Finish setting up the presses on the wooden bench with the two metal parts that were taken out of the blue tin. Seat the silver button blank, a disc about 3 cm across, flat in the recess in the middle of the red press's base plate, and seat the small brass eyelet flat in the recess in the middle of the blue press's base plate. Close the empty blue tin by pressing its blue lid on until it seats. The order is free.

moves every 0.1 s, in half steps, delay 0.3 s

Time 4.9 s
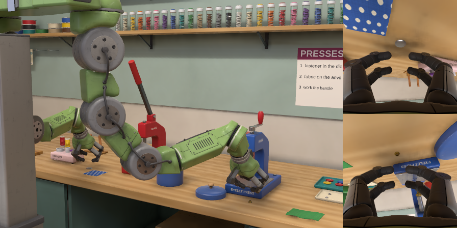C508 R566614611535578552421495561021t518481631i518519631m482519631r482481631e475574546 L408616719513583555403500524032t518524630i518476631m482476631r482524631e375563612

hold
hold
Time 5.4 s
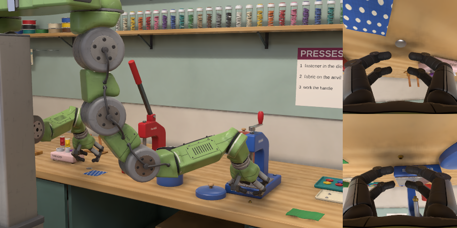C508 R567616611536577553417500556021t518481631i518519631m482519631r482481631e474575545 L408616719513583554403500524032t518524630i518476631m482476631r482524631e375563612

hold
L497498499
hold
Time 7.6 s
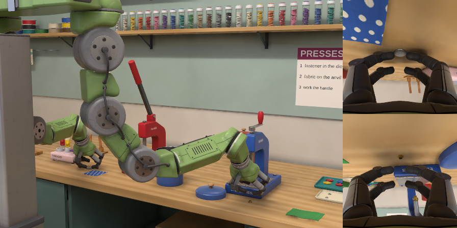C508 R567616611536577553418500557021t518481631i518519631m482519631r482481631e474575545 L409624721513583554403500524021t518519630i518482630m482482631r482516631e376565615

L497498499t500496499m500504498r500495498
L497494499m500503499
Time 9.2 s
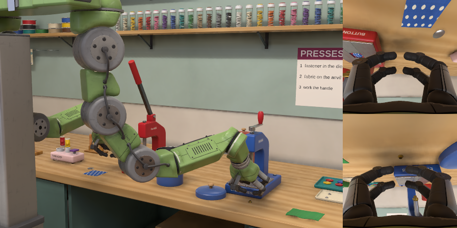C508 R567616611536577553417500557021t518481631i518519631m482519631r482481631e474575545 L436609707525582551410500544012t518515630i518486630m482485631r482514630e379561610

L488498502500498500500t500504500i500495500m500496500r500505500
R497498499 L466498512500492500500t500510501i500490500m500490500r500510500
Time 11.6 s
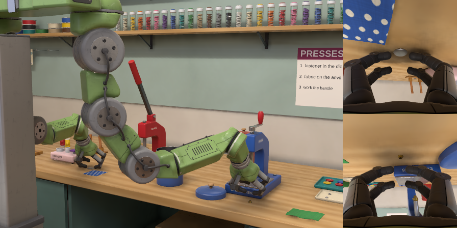C508 R567616611536577553417500557021t518481631i518519631m482519631r482481631e474576545 L411624721514583554403500525033t518525630i518476630m482476631r482524631e376565615

Lt500494500i500505500m500505500r500495500
Li500510500
Lm500505500r500495500
Li500504501m500505500r500495500
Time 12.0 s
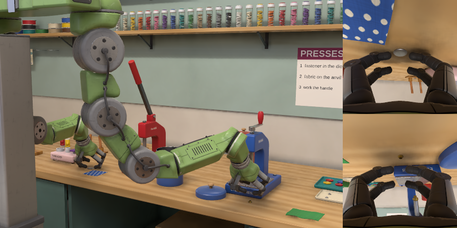C508 R567616611536577553418500557021t518481631i518519631m482519631r482481631e474576545 L411624721514583554403500525033t518525630i518476630m482476631r482524631e376565615

Lt500503500i500499500m500505500r500495500
Lt500502500i500501500m500501500r500499500
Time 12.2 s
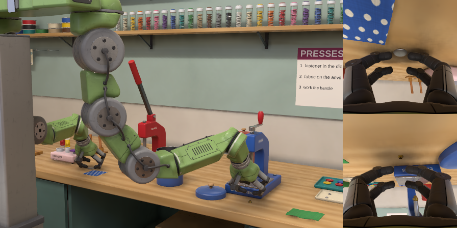C508 R567616611536577553418500557021t518481631i518519631m482519631r482481631e474576545 L411624721514583554403500525026t518521630i518479630m482478631r482521631e376565615

Lt500499499i500505498m500503498r500497498
Lt500496499i500507498m500505498r500496498
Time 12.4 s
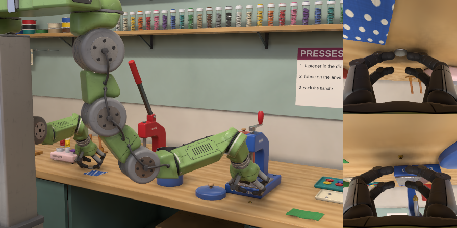C508 R567616611536577553418500557021t518481631i518519631m482519631r482481631e474576545 L411624721514583554403500525021t518520631i518482630m482482631r482518631e376565615

Lm500505498r500495498
Li500507498
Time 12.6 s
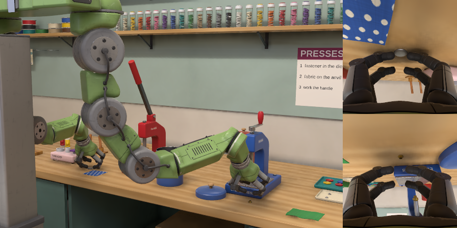C508 R567616611536577553418500557021t518481631i518519631m482519631r482481631e474576545 L411624721514583554403500525023t518521630i518482630m482483631r482517630e376565615

L499498498t500496499
L499496498
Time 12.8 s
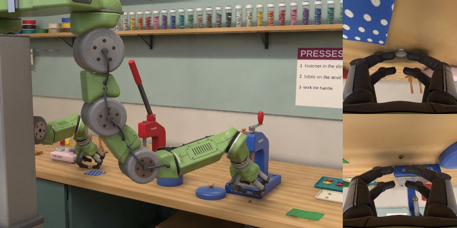C508 R567616611536577553417500557021t518481631i518519631m482519631r482481631e474576545 L410624721514583554403500525021t518520630i518483630m482487629r482514629e376565615

L497490499i500506498
L498484501t500497499i500504499m500498501r500502501
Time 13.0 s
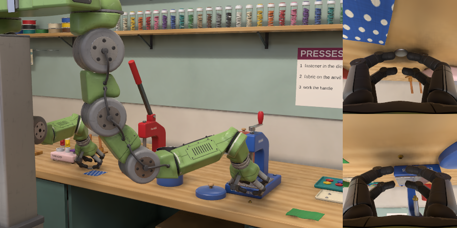C508 R567616611536577553417500557021t518481631i518519631m482519631r482481631e474576545 L411624721514583554403500525021t518521631i518484630m482488629r482512628e376565615

L498480501i500504498
L499478498
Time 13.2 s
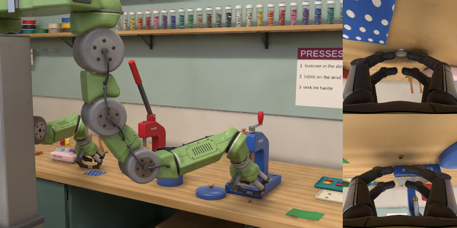C508 R567616611536577553417500557021t518481631i518519631m482519631r482481631e474576545 L411624721514583554403500525021t518521631i518484631m482488629r482512628e376565615

L499482498
hold
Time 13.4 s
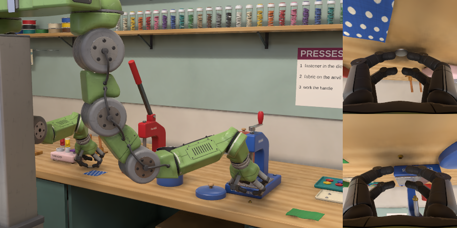C508 R567616611536577553417500557021t518481631i518519631m482519631r482481631e474576545 L410622721514583554403500525021t518521631i518484631m482487629r482513629e376564615

hold
hold
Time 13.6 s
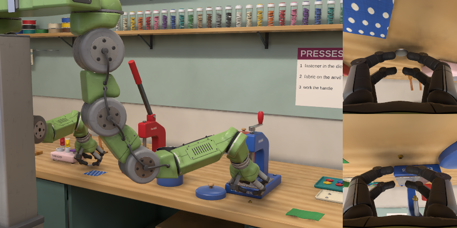C508 R567616611536577553418500557021t518481631i518519631m482519631r482481631e474576545 L411620721514583554403500525021t518521631i518484631m482486629r482513629e376564614

L516482490500504500500
L535464479500508500500
L546456473502510499500
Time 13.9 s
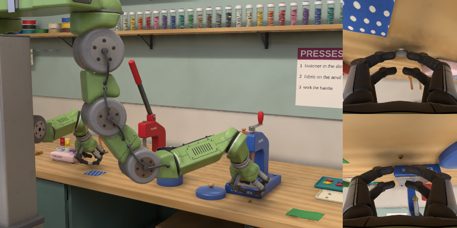C508 R567616611536577553418500557021t518481631i518519631m482519631r482481631e474576545 L411620721514583554403500525021t518521631i518484631m482486629r482514629e376564615

L549458472502512499500
Re503502501 L554466468499514498500e510486492
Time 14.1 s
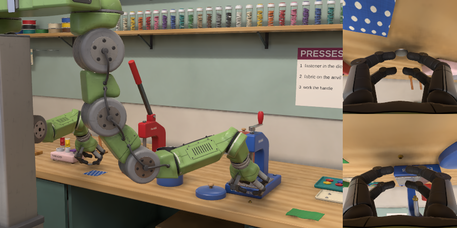C508 R567616611536577553417500557021t518481631i518519631m482519631r482481631e474576545 L412619721514583554403500526021t518521631i518484631m482486629r482514629e376564614

L562474465499516498500
L572488459500518500500
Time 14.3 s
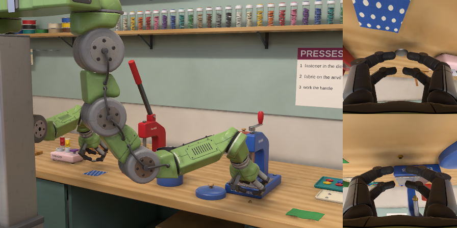C508 R567616611536577553418500557021t518481631i518519631m482519631r482481631e474576545 L418613717517583554405500530021t518521631i518484631m482486629r482514629e377563612

L580496456500518500500
L582500456499520498500
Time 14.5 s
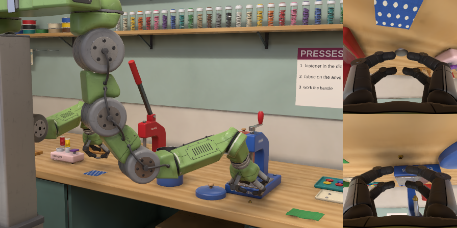C508 R567616611536577553418500557021t518481631i518519631m482519631r482481631e474576545 L423610715519583553406500534021t518521631i518484631m482486629r482514629e378562612

L583502453501520497500
L583502453502520499500
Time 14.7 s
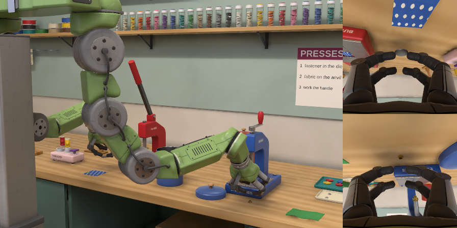C508 R567616611536577553418500557021t518481631i518519631m482519631r482481631e474576545 L433609709523583551409500541021t518521631i518484631m482486629r482514629e380561610

L581502454502520499500
L569502460499516498500
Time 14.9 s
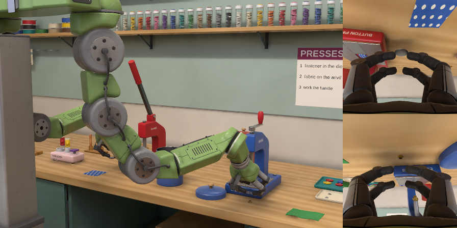C508 R567616611536577553418500557021t518481631i518519631m482519631r482481631e474576545 L440609706526583550411500546021t518521631i518484631m482486629r482514629e381561610

L553502470499514498500
L528500484
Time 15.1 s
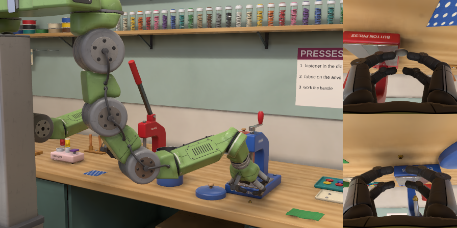C508 R567616611536577553418500557021t518481631i518519631m482519631r482481631e474576545 L452609699530582548416499554021t518521631i518484631m482486629r482514629e385562609

L508500493
hold
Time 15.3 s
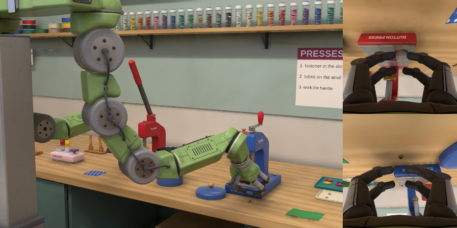C508 R567616611536577553418500557021t518481631i518519631m482519631r482481631e474576545 L459610695533582546419500558021t518521631i518484631m482486629r482514629e387561609

hold
hold
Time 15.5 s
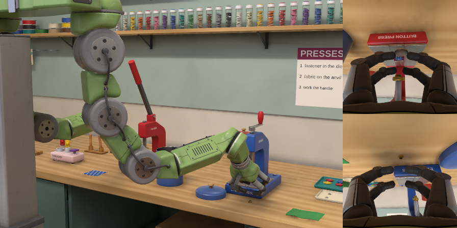C508 R567616611536577553418500557021t518481631i518519631m482519631r482481631e474576545 L461610694534582546420500560021t518521631i518484631m482486629r482514629e387561609

hold
L512508515503500497500
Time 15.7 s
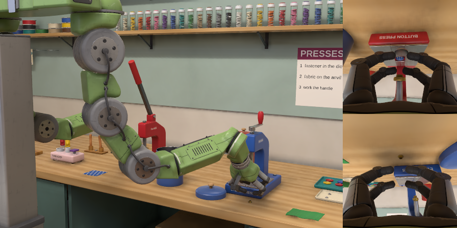C508 R567616611536577553417500557021t518481631i518519631m482519631r482481631e474576545 L462610694535582546420500560021t518521631i518484631m482486629r482514629e387561609

L524516532507500495500
L529514540508500493500
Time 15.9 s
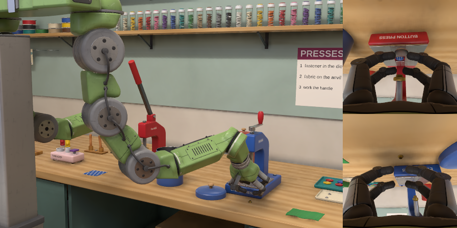C508 R567616611536577553418500557021t518481631i518519631m482519631r482481631e474576545 L462610694535582546420500560021t518521631i518484631m482486629r482514629e387561609

L529506539508500493500
L525500535510500492500t500497498m500501500r500499500
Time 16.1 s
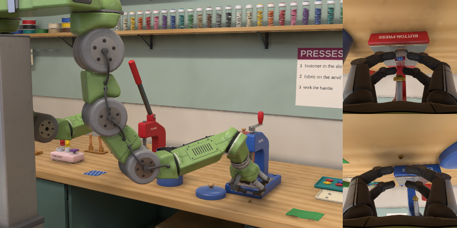C508 R567616611536577553418500557021t518481631i518519631m482519631r482481631e474576545 L464611696536581547420500560021t518521631i518484631m482486629r482514629e389562611

L522498532510500492500t500496497i500505498m500501499
L516500522509500495500m500502499r500498499
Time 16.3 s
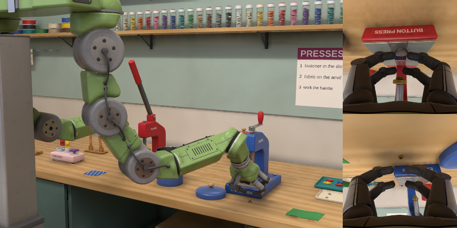C508 R567616611536577553418500557021t518481631i518519631m482519631r482481631e474576545 L467613701537579549420500560021t518521631i518484631m482486629r482514629e391561614

L509504514507500495500i500506497
Lm500501500
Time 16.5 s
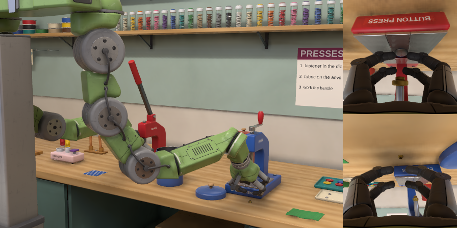C508 R567616611536577553418500557021t518481631i518519631m482519631r482481631e474576545 L469613704539577551420500560021t518521631i518484631m482486629r482514629e392561615

L499500503t500497499i500504498m500499501r500501501
Lr500502501
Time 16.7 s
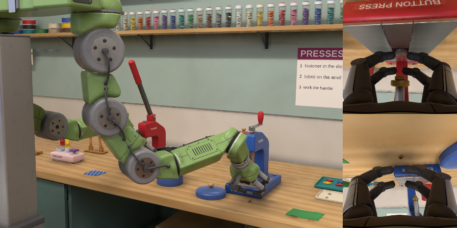C508 R567616611536577553418500557021t518481631i518519631m482519631r482481631e474576545 L472613707541574554420500560021t518520630i518484631m482487629r482512629e394561617

hold
Lt500498499i500503499r500501500
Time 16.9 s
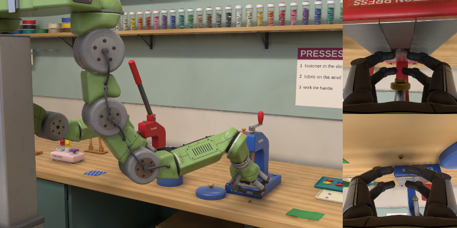C508 R567616611536577553418500557021t518481631i518519631m482519631r482481631e474576545 L472613708541573554420500560021t518520630i518484631m482488629r482512628e394561617

Lt500499500i500501500r500499500
Lt500501500i500499500r500499500
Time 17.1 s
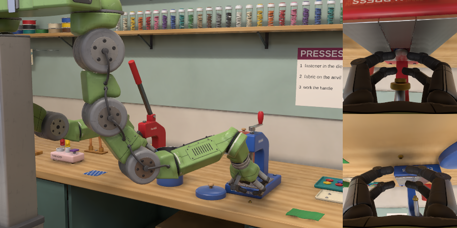C508 R567616611536577553418500557021t518481631i518519631m482519631r482481631e474576545 L472613708541573554420500560021t518520631i518484631m482487629r482513629e394561617

L497498499498500501500t500502500i500498500m500499500r500501500
Lt500503500i500497500m500498500r500502500
Lt500504500i500495500m500494500r500506500
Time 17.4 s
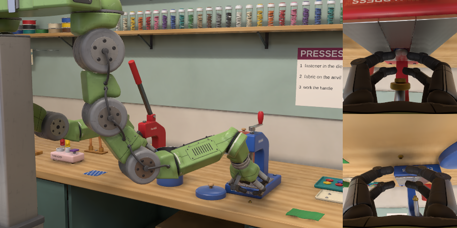C508 R567616611536577553417500557021t518481631i518519631m482519631r482481631e474576545 L472613708541573554420500560021t518520631i518484631m482487629r482513629e394561617

L497496497t500502500i500495500m500492501r500508501
L489494487499500503500t500500499
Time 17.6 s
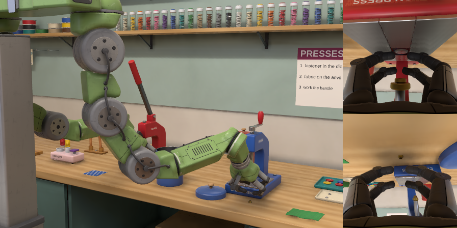C508 R567616611536577553418500557021t518481631i518519631m482519631r482481631e474576545 L472613708541574554420500560023t518522631i518483631m482486630r482513629e394561617

L477492472495500504500t500499500r500505501
Re503502501 L466492459491500505500e479496478
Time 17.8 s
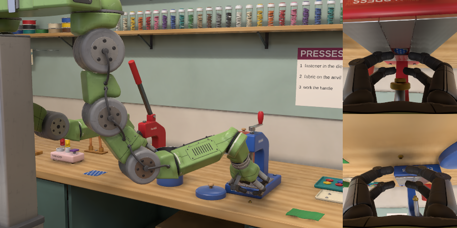C508 R567616611536577553417500557021t518481631i518519631m482519631r482481631e474576545 L472613708541574554420500560029t518524631i518479631m482482630r482517629e394561617

L458490449488500508500i500499499m500498500r500502500
L448476449488498508500t500506500i500493499m500492500r500507500
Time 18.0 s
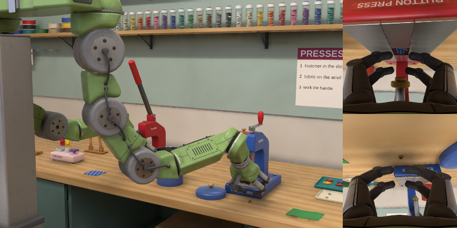C508 R567616611536577553417500557021t518481631i518519631m482519631r482481631e474576545 L470613705540575553420500560030t518524630i518478631m482479630r482521630e392562615

L441458453490496508500t500508500i500492499m500491500r500509500
L433448454490496508500t500507500i500493500
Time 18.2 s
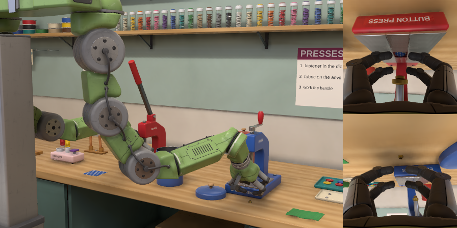C508 R567616611536577553418500557021t518481631i518519631m482519631r482481631e474576545 L466612700538578549420500560030t518523631i518477631m482478630r482522630e389561612

L428448454488496508500
L423456451488496508500
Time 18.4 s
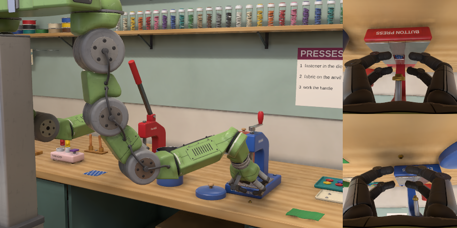C508 R567616611536577553417500557021t518481631i518519631m482519631r482481631e474576545 L461609696536580548420500560035t518526631i518475630m482475630r482525630e388561610

L423466451488494508500
L434476458489494506500
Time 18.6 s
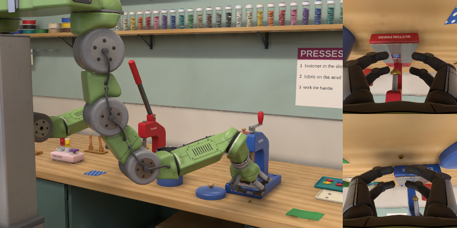C508 R567616611536577553417500556021t518481631i518519631m482519631r482481631e474576545 L452602689532584544419500558045t518531631i518470630m482470630r482530630e381560604

L449486470493496505500
L471494483495498504500
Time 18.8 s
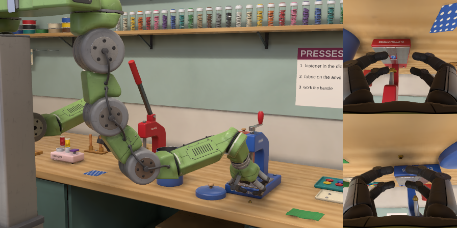C508 R567616611536577553417500556021t518481631i518519631m482519631r482481631e474576545 L446599685530585542418500557046t518531631i518470630m482469630r482531630e379559602

L489498493
hold
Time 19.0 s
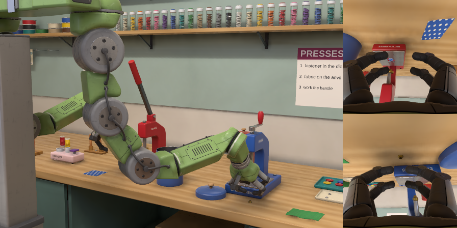C508 R567616611536577553417500556021t518481631i518519631m482519631r482481631e474576545 L439597680527587540417501556046t518531631i518470630m482469630r482531630e374559597

hold
R501514508
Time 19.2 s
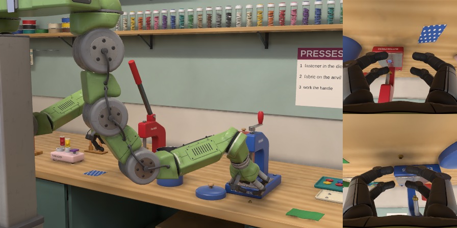C508 R567615611536577553417500557021t518481631i518519631m482519631r482481631e474576545 L438597680527588539417501555046t518531631i518469630m482469630r482531630e374558596

R503530514
R503532514
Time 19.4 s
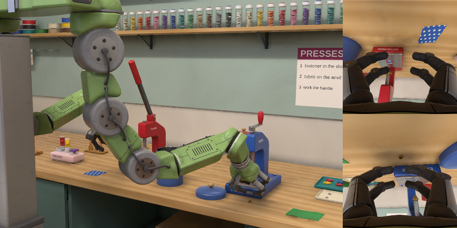C508 R567616611536577553417500557021t518481631i518519631m482519631r482481631e474576545 L438597680526588539417500555046t518531631i518469630m482469630r482531630e374558596

R503522508
R501518502
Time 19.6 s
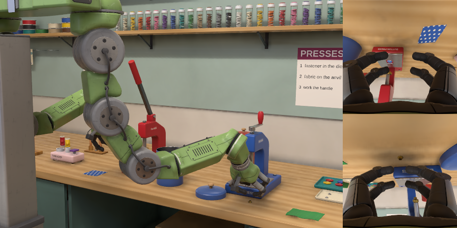C508 R567619612536577553417500556021t518481631i518519631m482519631r482481631e475576546 L438597680526588539417500555046t518531631i518469630m482469630r482531630e374558596

R500512500
R497506499
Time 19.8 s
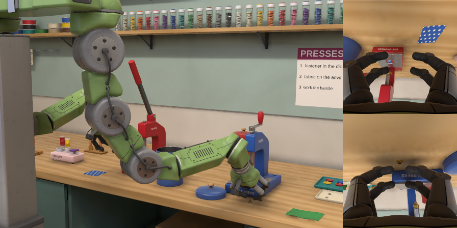C508 R568621613536577553417500556021t518481631i518519631m482519631r482481631e476576546 L438597680526588539417500555046t518531631i518469630m482469630r482531630e374558596

hold
Rt500499500
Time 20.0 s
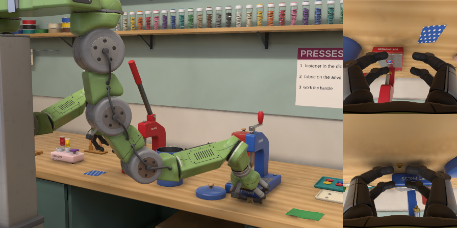C508 R568624614536577553417500556021t518481631i518519631m482519631r482481631e476576547 L438597680526588539417500555046t518531631i518469630m482469630r482531630e374558596

hold
Rt500503500i500497500m500497500r500503500
